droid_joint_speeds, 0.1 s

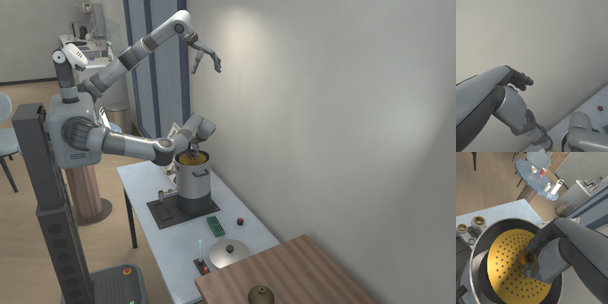R joints 67 30 -60 76 104 -74 -64, 570 36 317, 1 1 -100, -41 91 1, 20, tips 17 26 124, 25 64 125, 6 62 124, -14 43 57. L joints 121 32 -67 41 -98 93 -145, 632 -24 779, 0 0 -100, -100 0 0, 96, tips 17 13 122, 29 -106 123, 6 -107 125, -18 -107 121. Torso joints 785. Base. Camera 174 -1391 1115, 34 82 -46, 93 -38 2

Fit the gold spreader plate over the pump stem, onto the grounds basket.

[0.00, -0.03, 0.00, -0.05, -0.01, 0.00, -0.02, 0.94, 0.000, 0.000, 0.000, 0.000, 0.000, 0.000, 0.000, 0.000, 0.000, 0.000, 0.000, 0.000, 0.00, 0.00, 0.00, 0.00, 0.00, 0.00, 0.00, 0.00, 0.000, 0.000, 0.000, 0.000, 0.000, 0.000, 0.000, 0.000, 0.000, 0.000, 0.000, 0.000, 0.000, 0.000, 0.000, 0.00]
